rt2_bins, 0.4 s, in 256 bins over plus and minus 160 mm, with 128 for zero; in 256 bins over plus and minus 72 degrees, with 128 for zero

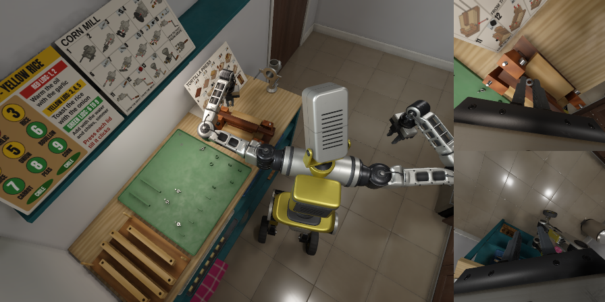R 310 -330 217, 0 1 -100, -91 -42 0, 34. L 404 478 184, 0 1 -100, 28 -96 0, 15. Base. Camera -470 167 1279, 46 20 -87, 25 -96 -9

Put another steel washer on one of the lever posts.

0 128 128 128 128 128 128 177 127 136 128 128 128 128 224 128 128 128
